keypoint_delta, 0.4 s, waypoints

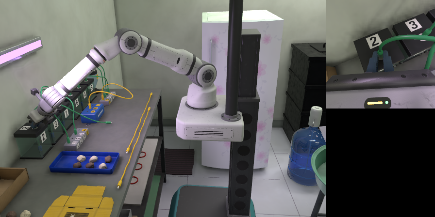R -597 569 1162, -63 70 34, 46 -2 89, 11. Base. Camera 1518, -2 41 91, 100 5 0

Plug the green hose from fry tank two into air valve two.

R502496499493501487507500514 B500500500
